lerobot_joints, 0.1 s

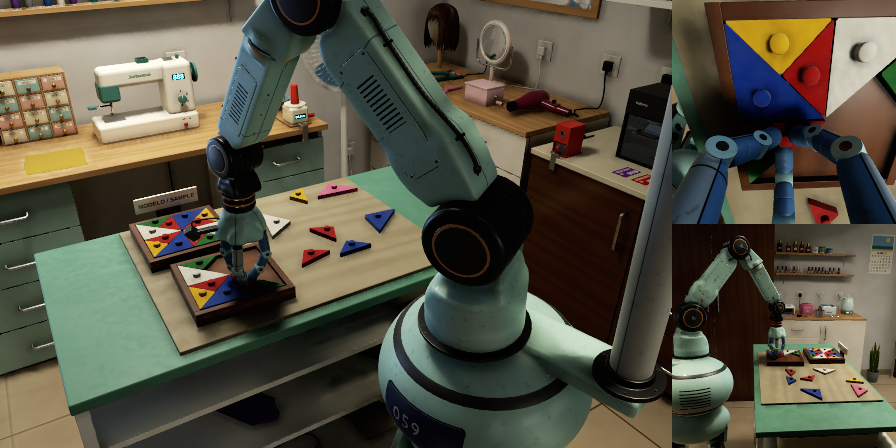R joints 77 31 117 12 29 49, 83 -435 55, 1 -3 -100, -73 -68 1, 10, tips 0 -11 146, 12 7 146, -12 7 146. Torso joints 301. Base. Camera 592 374 672, -60 -65 -48, -73 68 -1
{"j1.pos": 77.4, "j2.pos": 30.9, "j3.pos": 117.4, "j4.pos": 12.3, "j5.pos": 29.4, "j6.pos": 49.3, "grip.pos": 7, "thumb_x.pos": 0.0, "thumb_y.pos": -11.4, "thumb_z.pos": 146.1, "index_x.pos": 11.9, "index_y.pos": 6.9, "index_z.pos": 146.4, "middle_x.pos": -11.5, "middle_y.pos": 6.5, "middle_z.pos": 146.2, "t1.pos": 301.0, "forward.pos": 0.0, "left.pos": 0.0, "turn_left.pos": 0.0}

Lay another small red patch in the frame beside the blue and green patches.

{"j1.pos": 77.1, "j2.pos": 31.2, "j3.pos": 117.8, "j4.pos": 12.6, "j5.pos": 28.6, "j6.pos": 49.3, "grip.pos": 0, "thumb_x.pos": 0.0, "thumb_y.pos": -6.1, "thumb_z.pos": 143.5, "index_x.pos": 4.5, "index_y.pos": 2.5, "index_z.pos": 142.6, "middle_x.pos": -5.3, "middle_y.pos": 3.1, "middle_z.pos": 142.7, "t1.pos": 301.0, "forward.pos": 0.0, "left.pos": 0.2, "turn_left.pos": 0.0}
